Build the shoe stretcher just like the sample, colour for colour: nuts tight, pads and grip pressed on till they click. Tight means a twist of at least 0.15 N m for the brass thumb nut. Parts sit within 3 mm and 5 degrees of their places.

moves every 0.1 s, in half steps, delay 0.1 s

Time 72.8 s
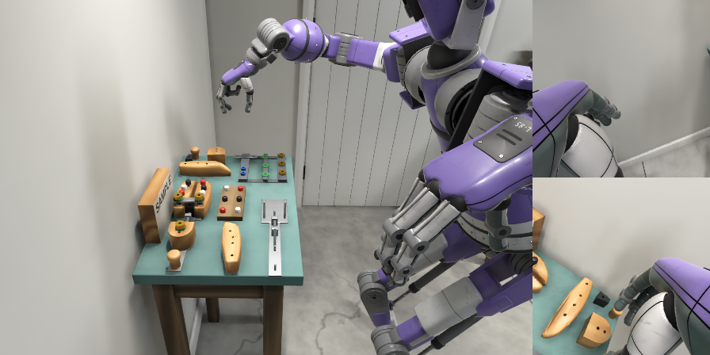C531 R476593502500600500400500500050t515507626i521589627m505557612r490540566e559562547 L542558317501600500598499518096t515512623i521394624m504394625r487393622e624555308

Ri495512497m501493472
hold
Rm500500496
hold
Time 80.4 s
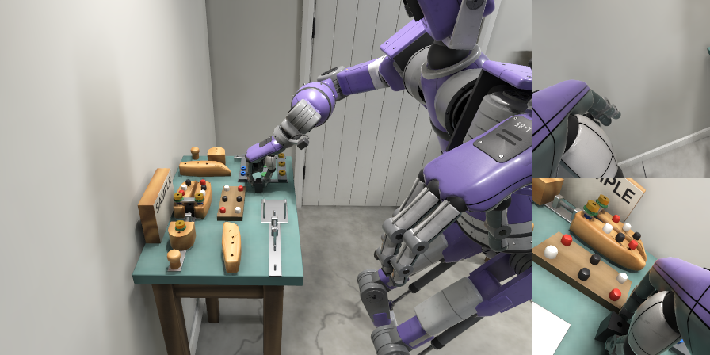C531 R493634466494600500400494500004t515533624i516560625m506545563r490543556e552586535 L542558317501600500598499518096t515512623i521394624m504394625r487393622e624555308

R500508500
R500506500
hold
hold
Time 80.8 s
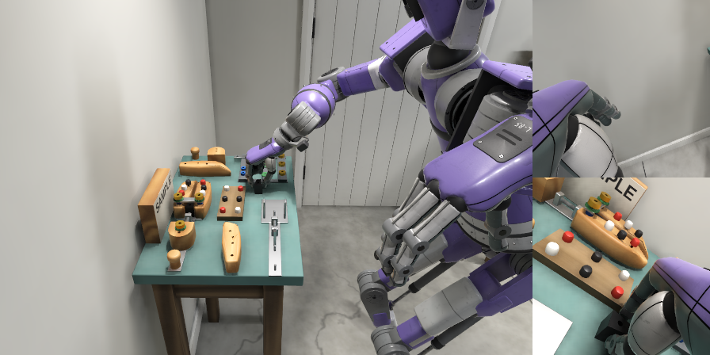C531 R493635466495600500400495500004t516533624i515560625m506545563r490543556e552587535 L542558317501600500598499518096t515512623i521394624m504394625r487393622e624555308

Rt501505499i501494499
Rt500499500i500499500
Ri500501500
Rt500499500i500502500
Rt500499500i500502500
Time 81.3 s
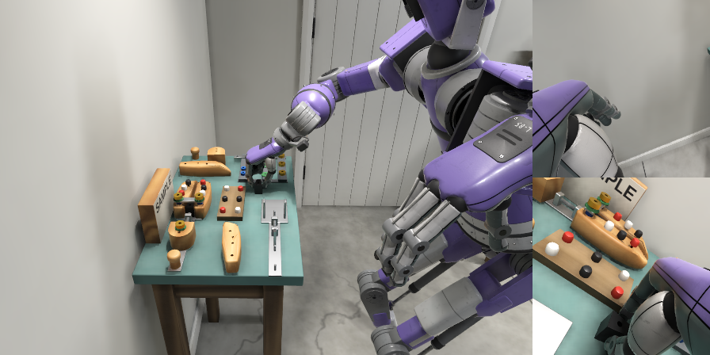C531 R493635466494600500400494500007t516531624i515562626m506545563r490543556e552587535 L542558317501600500598499518096t515512623i521394624m504394625r487393622e624555308

Rt500498500i499503500
Rt500496500i500504500m500498503r500499504
Rm500499504r500499505
Rt499497500m500499508r500499505
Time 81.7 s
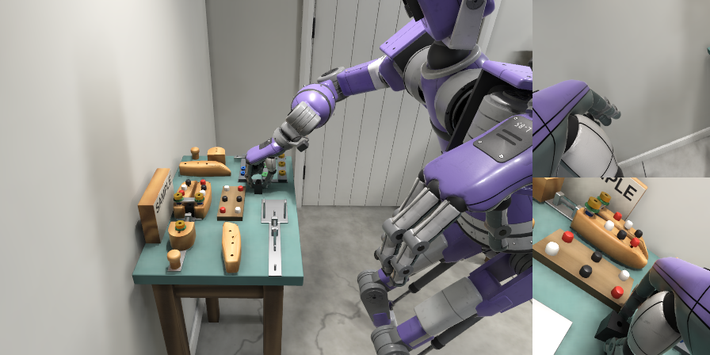C531 R493635466495600500400495500011t516529624i515565626m506544564r490542558e552587535 L542558317501600500598499518096t515512623i521394624m504394625r487393622e624555308

Rm500501505r500499505
Rm500500503r500499505
Rm500500502
R500496500m500500502
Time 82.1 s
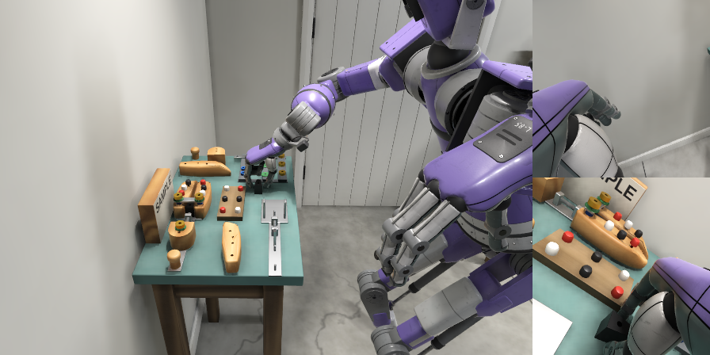C531 R493635466495600500400495500014t515527624i516567626m507544570r490541565e552587535 L542558317501600500598499518096t515512623i521394624m504394625r487393622e624555308

R500486500m500500502
R501474502m500500502
R503466503m500500502
R508470508
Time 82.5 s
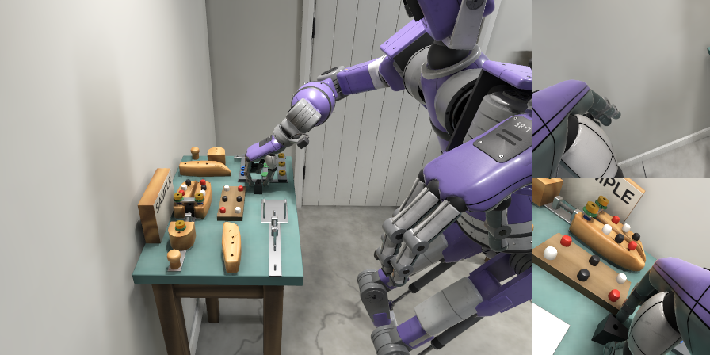C531 R493632466494600500400494500014t515527624i516567626m507543573r490541566e552585536 L542558317501600500598499518096t515512623i521394624m504394625r487393622e624555308

R512482512
R512492512
hold
hold
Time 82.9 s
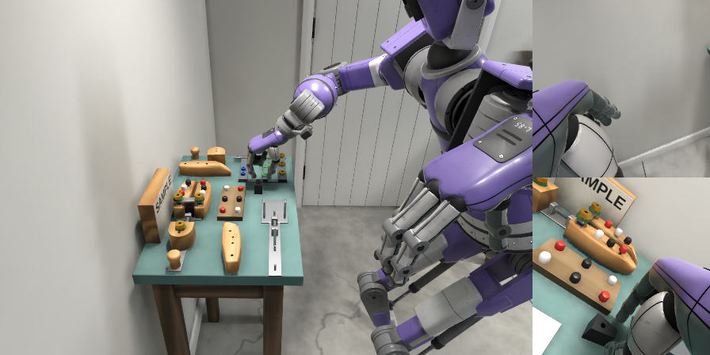C531 R495628468494600500400494500014t515527624i516567626m507544574r490541566e553583538 L542558317501600500598499518096t515512623i521394624m504394625r487393622e624555308

R500500500
hold
Rt500499500i500502500m500500501
Rt500491502i500512502m499501510
Rt500477502i503524501m498514535
Rt500468500i506532499m497542548
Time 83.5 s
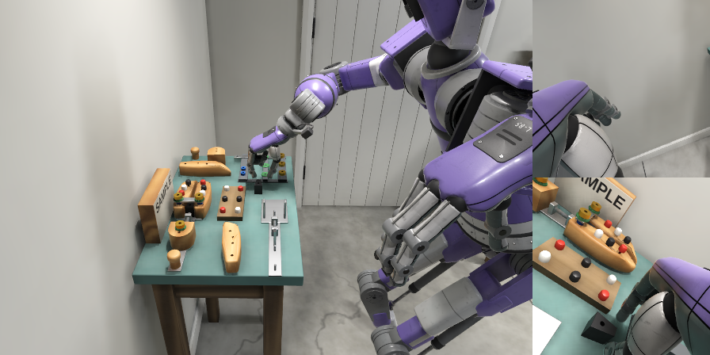C531 R495628468495600500400495500022t515522626i516574627m506543580r490541566e553583538 L542558317501600500598499518096t515512623i521394624m504394625r487393622e624555308

Rt500470496i505524497m499557538
Ri506515497m502542518
Rt500492498m502525502
Rm502511499
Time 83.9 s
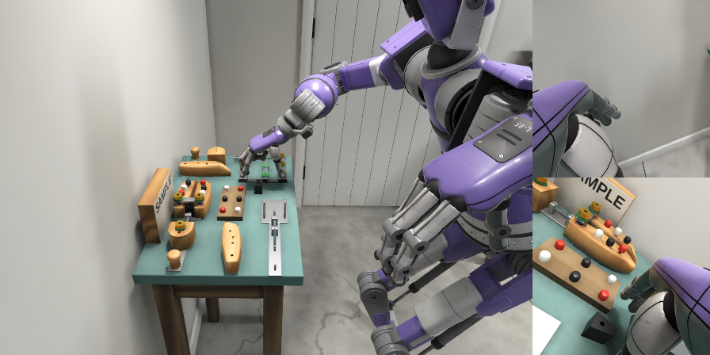C531 R495628468494600500400494500096t515489623i522602625m505598627r490541566e553583538 L542558317501600500598499518096t515512623i521394624m504394625r487393622e624555308

hold
R500498500500502500500t500507502i500495501m500496500
R500490500500508500500t500513502i500490501m500489500
R499486498500518500500t500516501i500488500m500488500
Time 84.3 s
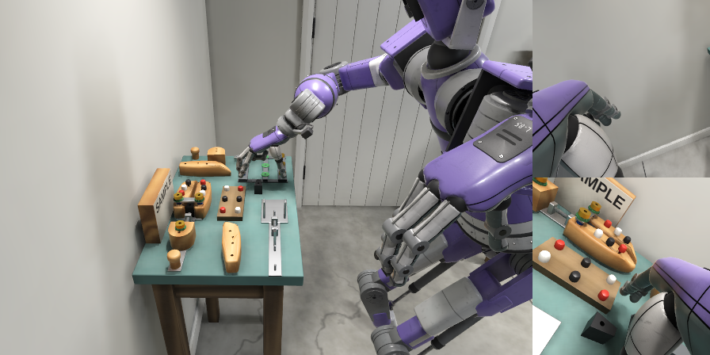C531 R495628468495600500400495502096t515491624i524602625m506602625r490541566e553583538 L542558317501600500598499518096t515512623i521394624m504394625r487393622e624555308

R497492499497534499500i500489500m500489500
R497498497495550498500t500508499i500489500m500488500
R497502497494562496500t500510500i500488500m500488500e453520455
R497504497496568495500t500514500i500489500m500488500e442502450
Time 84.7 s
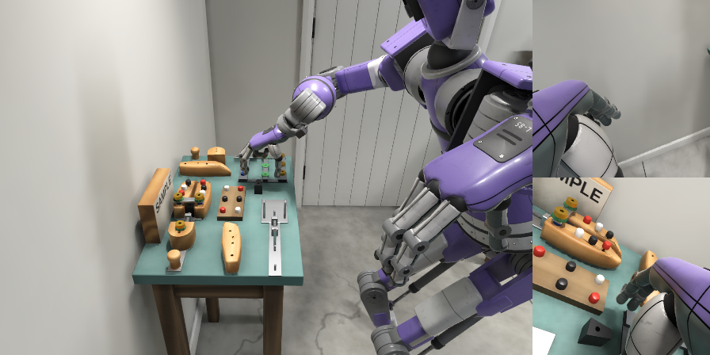C531 R495626468495600498405496530065t515506624i524587626m506587625r490541566e546587531 L542558317501600500598499518096t515512623i521394624m504394625r487393622e624555308

R497504497496566495500t500506500i500494500m500493500e440486451
R496504495496566495500t500504500i500499500m500498500e439474454
R496504495496568495500t500499500i500497500m500497500e434446456
R497502497498568494500t500503500i500496500m500496500e435424458
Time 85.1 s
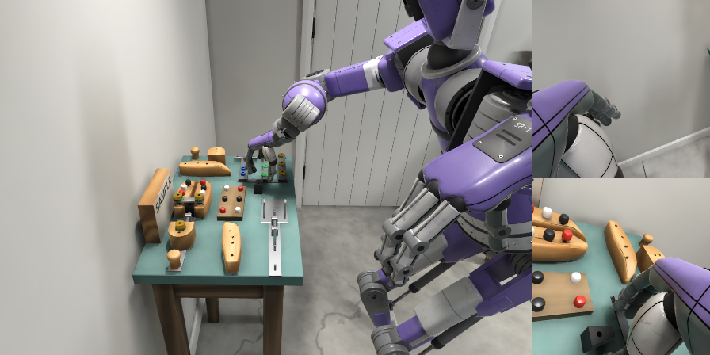C531 R494627467497600496431501572048t515515624i524579626m506578625r490541566e533581521 L542558317501600500598499518096t515512623i521394624m504394625r487393622e624555308

R496500500498568494500t500501500i500499500m500499500e446430460
R496500500497568493500t500506499i500497499m500497499r500500499e457446460
R497502497497562493500t500502500i500498500m500499500r501500500e468460466
R497502497498556494500t500503500m500498500e474462470
